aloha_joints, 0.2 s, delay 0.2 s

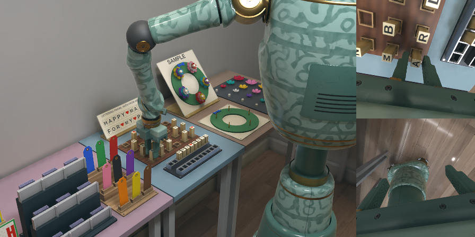R joints 9 -3 -12 85 37 -114 50, 379 -161 85, 0 0 -100, 0 -100 0, 110. L joints -28 74 -37 87 71 -28 -13, 109 535 37, 0 0 -100, -58 -81 0, 27. Torso joints 537. Base. Camera -1210 314 924, 87 8 -49, 10 -99 1
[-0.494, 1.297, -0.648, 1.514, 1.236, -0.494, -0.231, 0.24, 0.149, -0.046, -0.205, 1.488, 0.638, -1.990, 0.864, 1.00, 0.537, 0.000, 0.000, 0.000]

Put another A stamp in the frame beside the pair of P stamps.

[-0.506, 1.317, -0.644, 1.534, 1.231, -0.488, -0.213, 0.00, 0.150, -0.046, -0.205, 1.488, 0.639, -1.989, 0.864, 1.00, 0.537, 0.000, 0.000, 0.000]
